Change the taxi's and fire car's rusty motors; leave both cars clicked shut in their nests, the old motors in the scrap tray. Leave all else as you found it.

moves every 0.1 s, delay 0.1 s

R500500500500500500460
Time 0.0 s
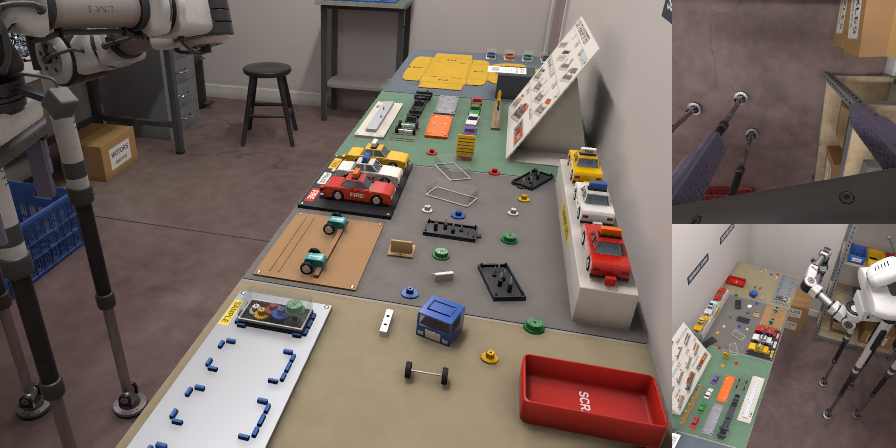C527 R412577406500600500498500400110e450533486

R504501506500500500460
R512502515500501500460
R522503528
R531504539500502500500
R536505546500502500465
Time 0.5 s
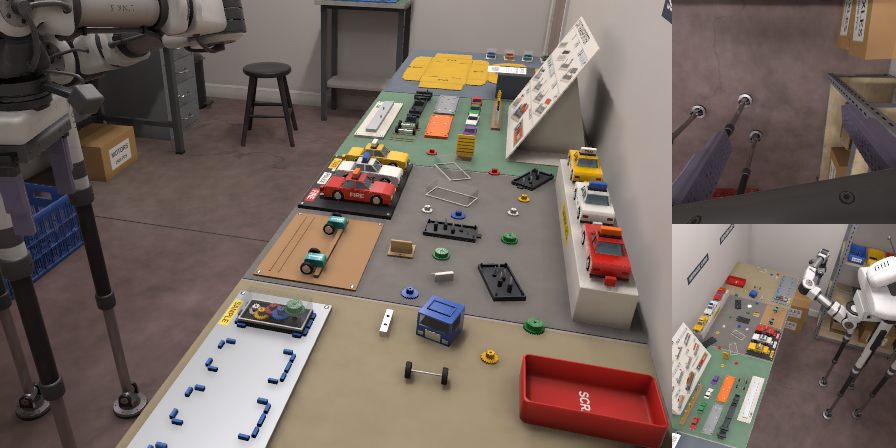C527 R418578414500600499497499400090e454533492

R537506548501502500500
R537506548501502500500
R537506547501503500500
R537506548
R537506548501502500500
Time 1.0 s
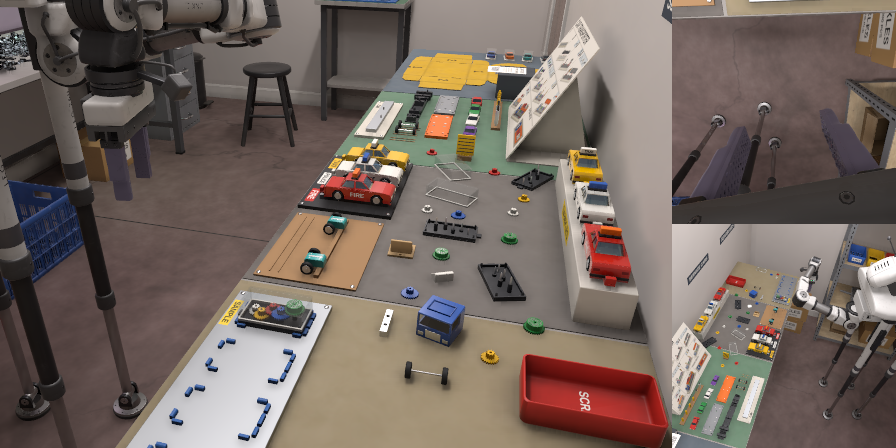C527 R438581441500600499493499400062e467537524

R537505548500502500500e503501558
R538505548500503500500e498496558
R537506548e495499556
R537506548501502500500
R537506548501502500500
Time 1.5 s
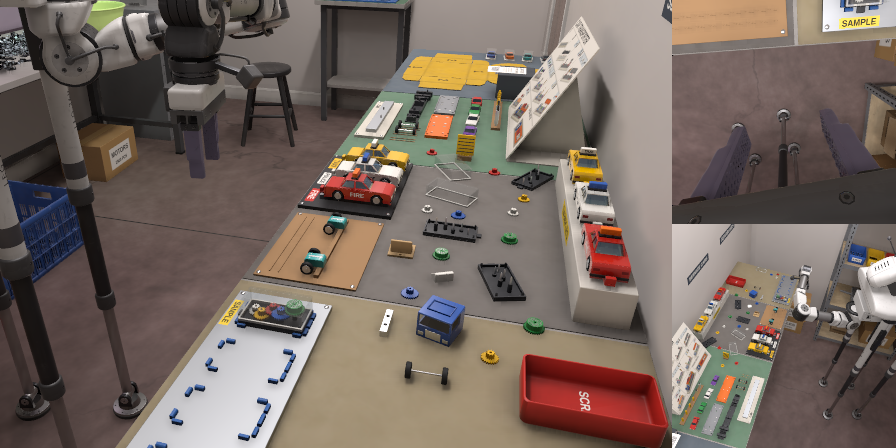C527 R457584465500600499489499401062e466539553

R537506548501503500500
R537506548e486507547
R537506548501502500500e482495543
R537506549501502500500e480494541
R537505548500503500500
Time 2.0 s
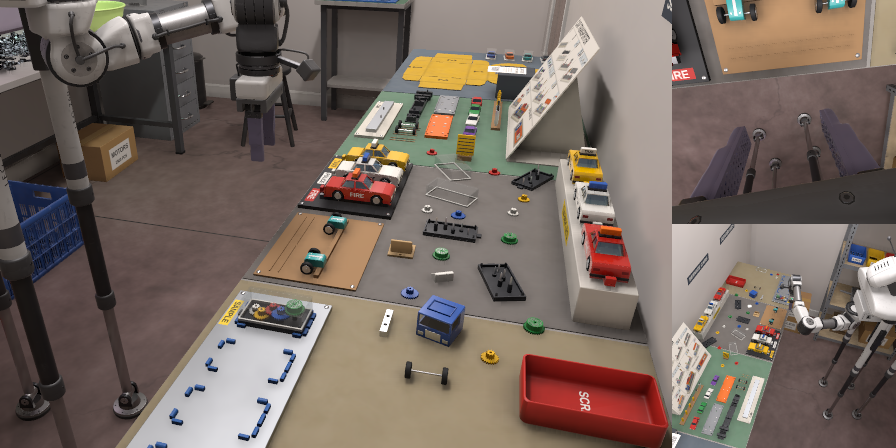C527 R474587487500600500485500401062e460541572

R537506548
R537506548500502500500
R536506548501502500500
R537506548501503500500
R537506548
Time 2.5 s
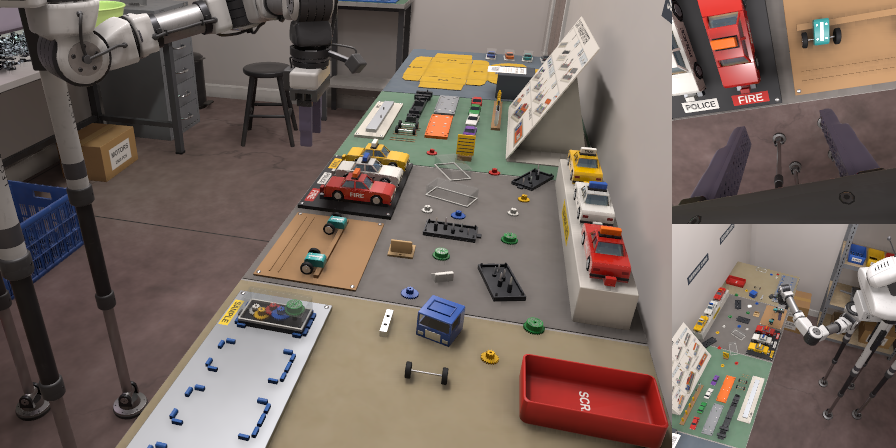C527 R492590511499600500481500402062e452544588

R537506548500502499500
R536506548500502499500
R536506548501503500500
R536506548501502500500
R536507548500502500500
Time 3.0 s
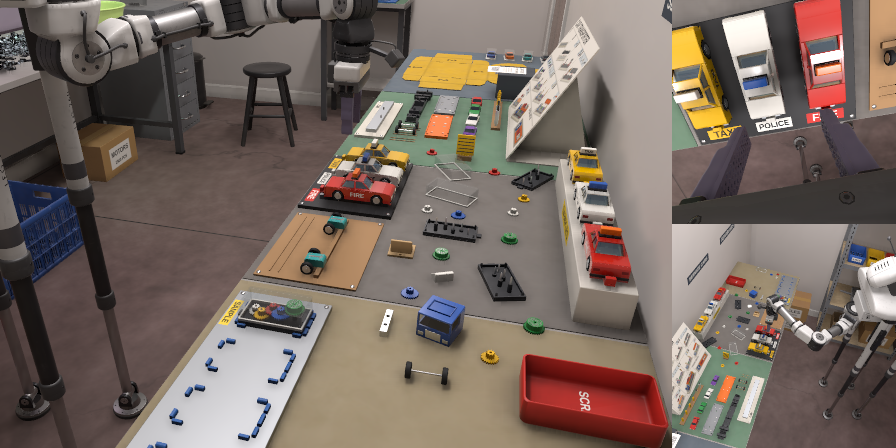C527 R512593538499600500476500403062e446548596

R534509545500502499500
R530512539
R522513528501501499500
R513512516
R506508507500501500500
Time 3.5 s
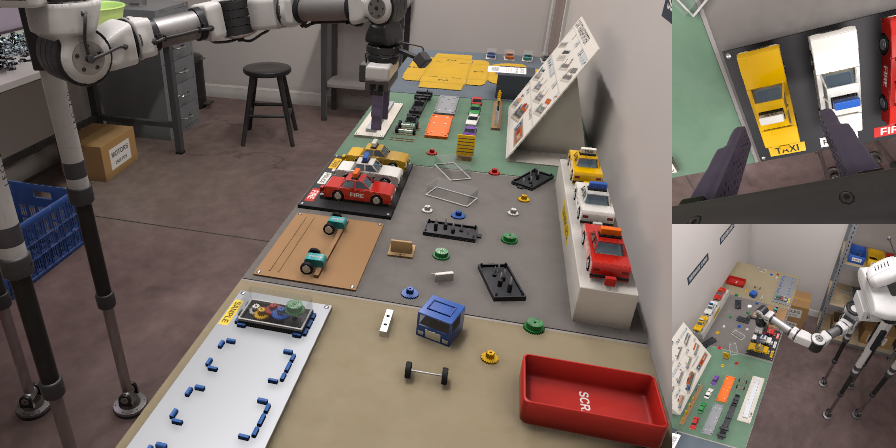C527 R525598555500600500474500403062e447551596

hold
hold
hold
hold
R499510501
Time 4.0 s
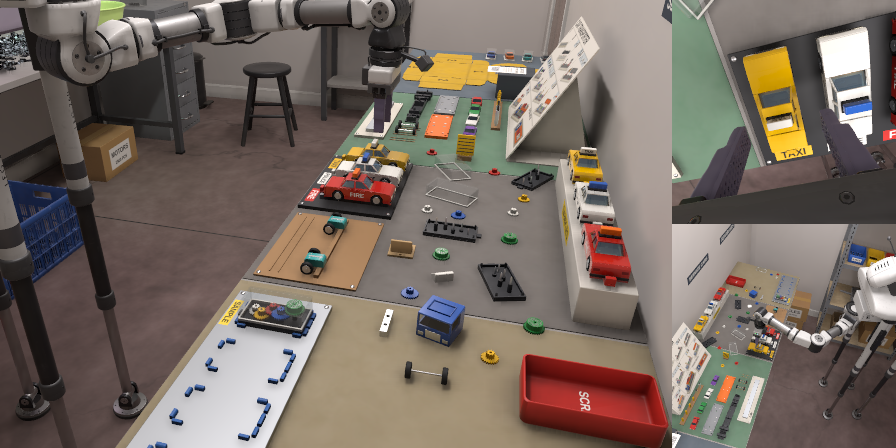C527 R526599556500600500473500404062e447551596

R498521503
R496533505
R496538506
R496534505
R498525503
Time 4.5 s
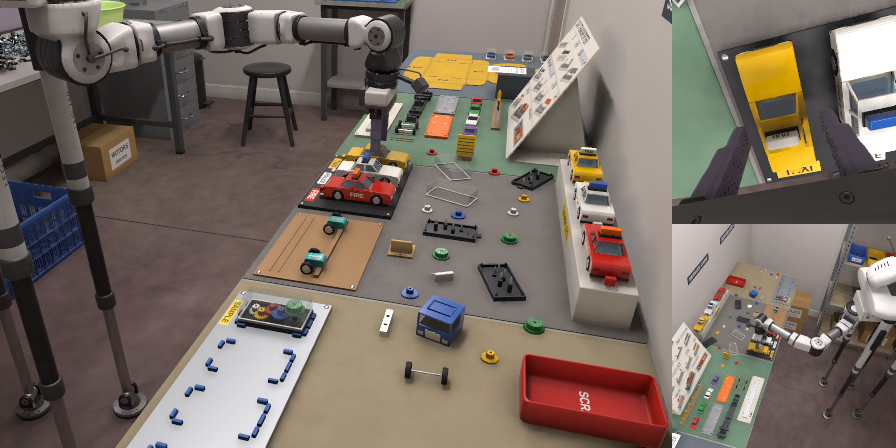C527 R524614558500600500474500404062e445559598

R499514501
R499508501501500500477
R500504501
R500502500
hold
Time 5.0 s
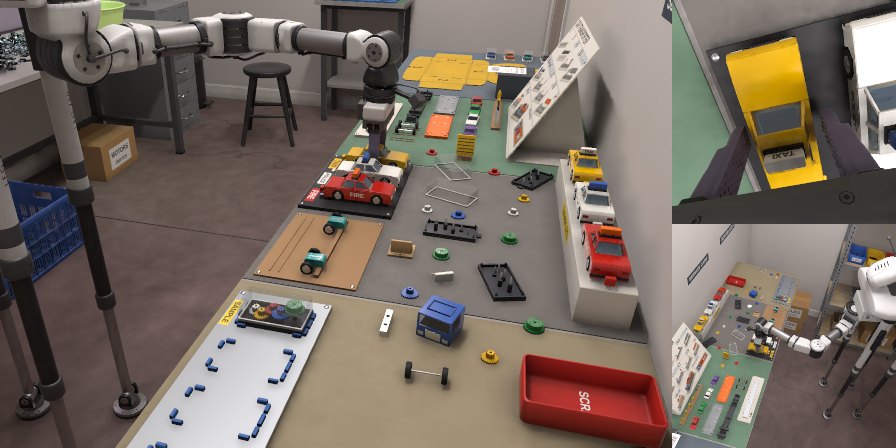C527 R524618559500600501474500404061e444560598

hold
hold
hold
hold
R500495499
R500487499
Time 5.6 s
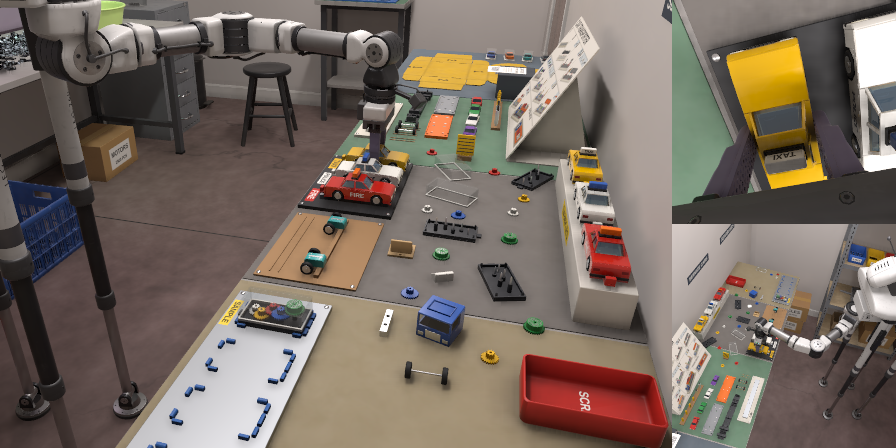C527 R524618559500600501474501404049e444560598

R500471499
R500461498499499500500
R499456491499495500500
R497460481500489500500
R495472471500485500500
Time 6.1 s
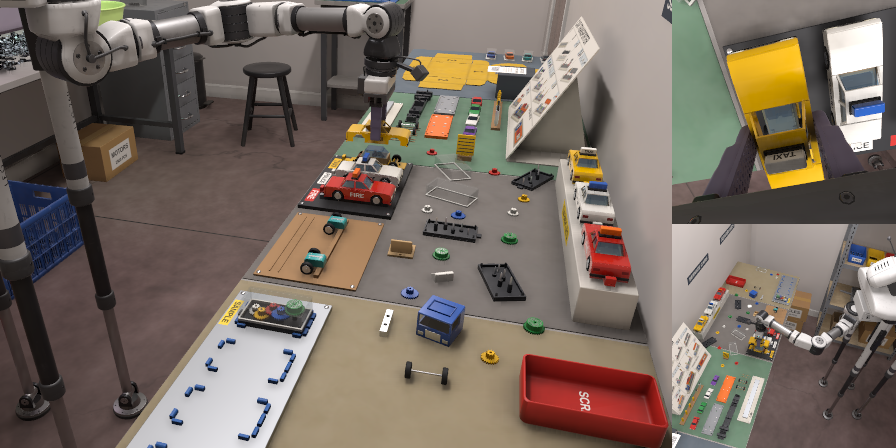C527 R523600555500600500481500402049e445551597

R494485465500482500500e509494489
R494494463500480500500e510498488
R494499462500480500500e512501486
R494502463500480500500
R494503463500480500500
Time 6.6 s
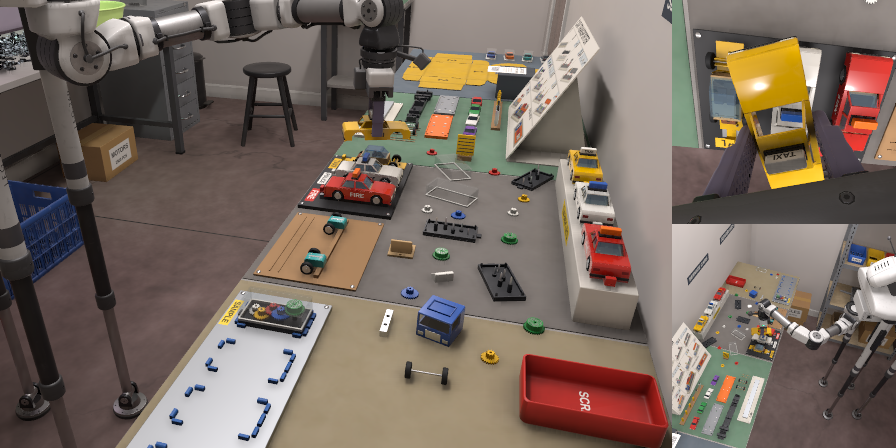C527 R520597537500600500514500401049e451550591

R495503463500480500500
R494503463500480499500
R494504463500480499500
R494504463500479500500
R494504462500479500500
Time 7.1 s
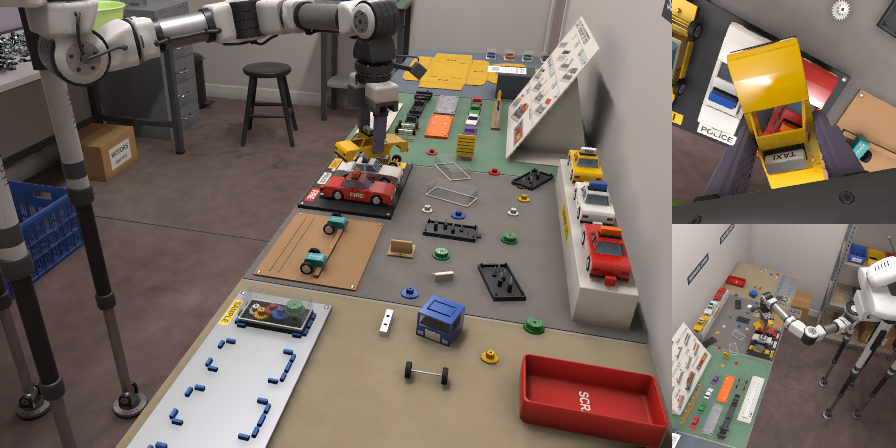C527 R518598520500600500544500410049e455549584

R494503463500480500500
R494503463500480499500
R494503463499480500500
R494504463499480500500
R494504463500480500500
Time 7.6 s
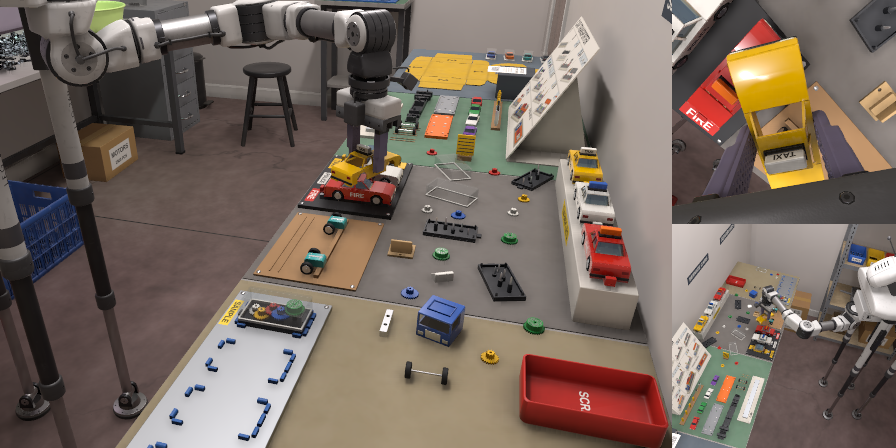C527 R515600499499600500575500434049e462549571

R495506463500480499500
R495508463500480499500
R494513463500480500500
R494519465500480500500
R495531472500484500500
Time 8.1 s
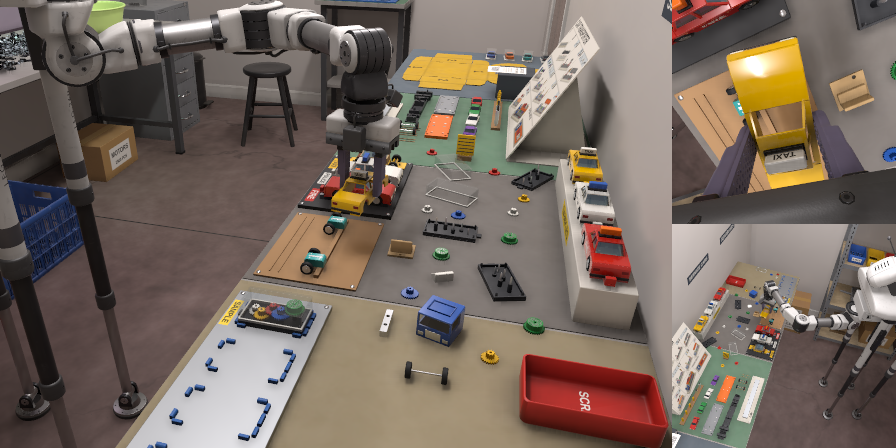C527 R512606481499600500593501464049e467550557

R497540481500490499500
R499537491
R500528497
R500517500499499500500
R500510501500499500513
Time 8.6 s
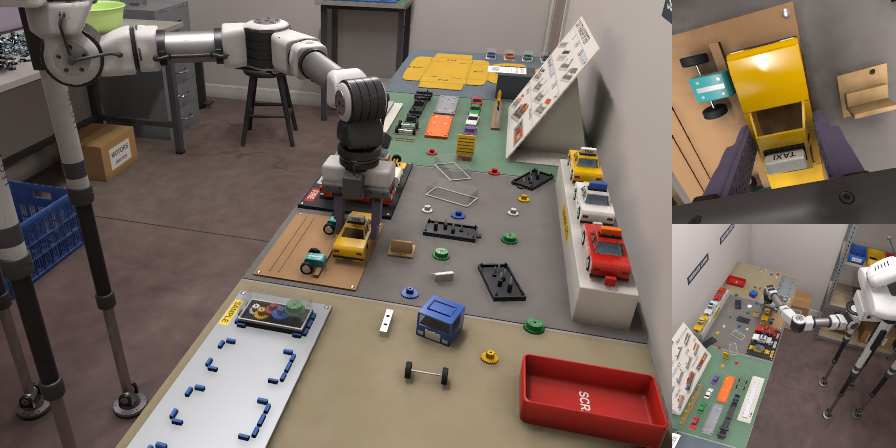C527 R511621475500600500596500473049e468557553

R500504501
hold
hold
hold
hold
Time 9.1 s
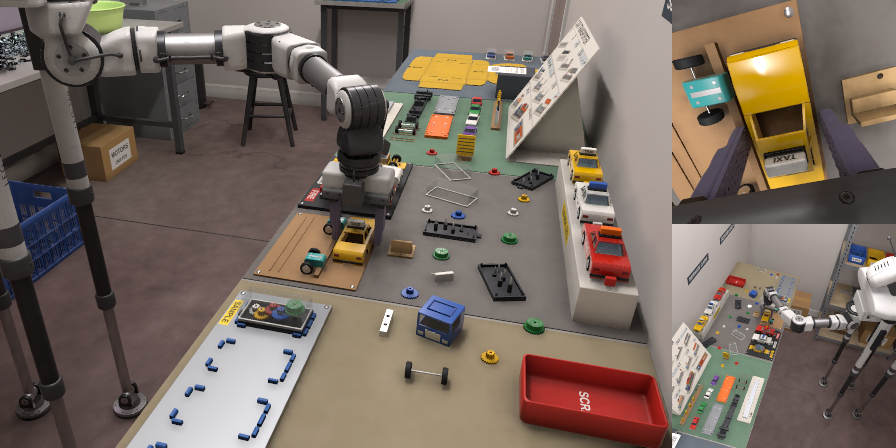C527 R511623476500600500597500474062e468558553

hold
hold
R500489500
R500477501500501500500
R501462505500503500500
R502457512500506501489
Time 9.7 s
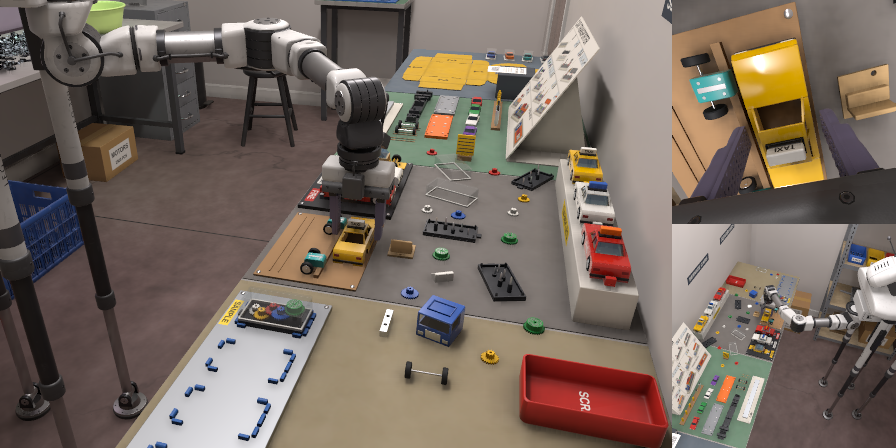C527 R511618476500600500596500473062e468556553

R504464522500512501500
R506477531500517500500
R507488536500519500500e492498527
R507493536500520500500e492502526
R506497536500520501500
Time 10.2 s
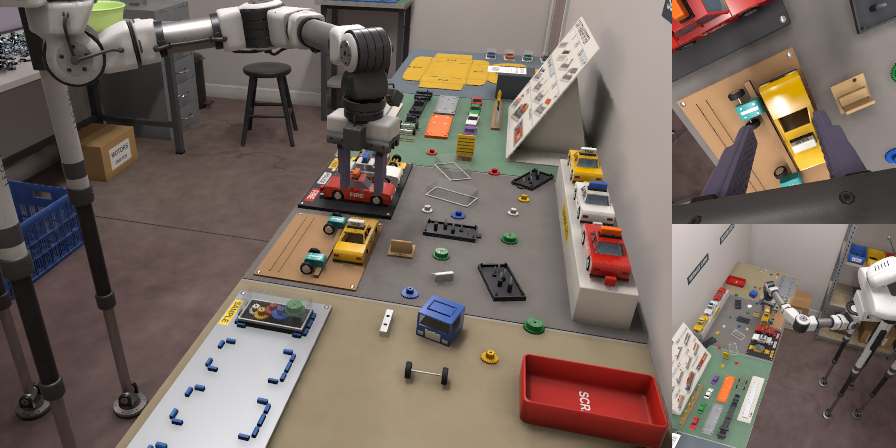C527 R513603487500600500588500453051e465549562

R506499536500520501500
R506501537500520501500
R507501537500520500500
R506501537500520500500
R506501536500520500500
